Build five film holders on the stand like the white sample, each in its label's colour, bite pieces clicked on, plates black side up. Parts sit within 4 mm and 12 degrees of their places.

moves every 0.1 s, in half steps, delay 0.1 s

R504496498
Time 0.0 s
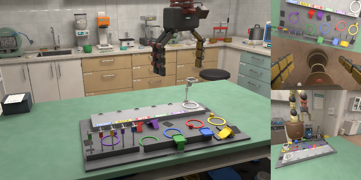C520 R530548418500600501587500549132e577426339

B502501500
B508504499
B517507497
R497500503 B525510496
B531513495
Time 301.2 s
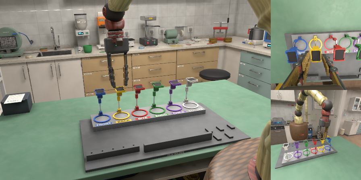C520 R479573482502600492596500526038e526461404

R530404500507500501540
R531404499509500503540
R528416502509500503540
R526434502507500501540
R520462502504500501538
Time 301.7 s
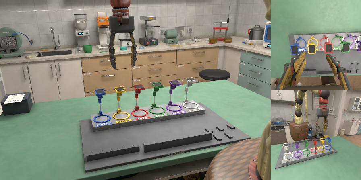C520 R486551483500600499596501526076e534447395

R513482501503500500500
hold
hold
hold
hold
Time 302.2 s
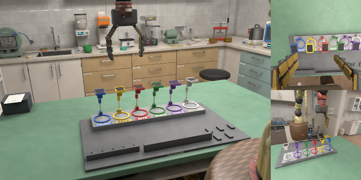C520 R488548483500600501596500526109e535446393

hold
hold
hold
hold
hold
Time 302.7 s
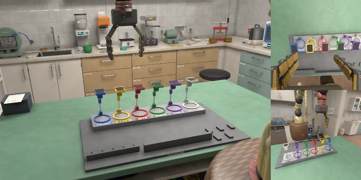C520 R488548483500600501596500526109e535446393

hold
hold
hold
hold
hold
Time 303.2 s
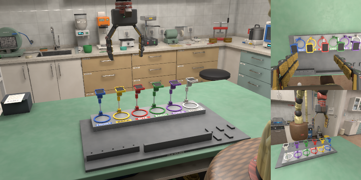C520 R488548483500600501596500526109e535446393

done
